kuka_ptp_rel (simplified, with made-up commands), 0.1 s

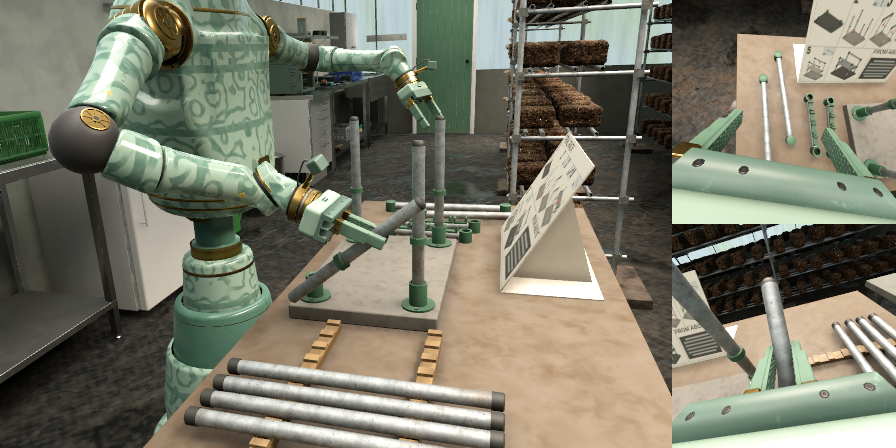R joints 25 64 -63 118 -13 -60 -66, 483 -313 190, 93 -2 -37, -2 -100 -1, 21. L joints 4 80 -6 107 -119 60 -13, 476 456 278, 57 -15 -81, -26 -97 0, 110. Torso joints 404. Base. Camera 665 -1134 483, -28 91 -30, 96 28 -4

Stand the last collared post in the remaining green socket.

R: PTP_REL {A1 -2.23, A2 0.14, A3 0.82, A4 1.37, A5 -5.49, A6 -2.36, A7 3.80}
R: GRIP(0.0)
L: PTP_REL {A1 -0.05, A2 0.03, A3 0.04, A4 0.02, A5 0.01, A6 -0.02, A7 0.02}
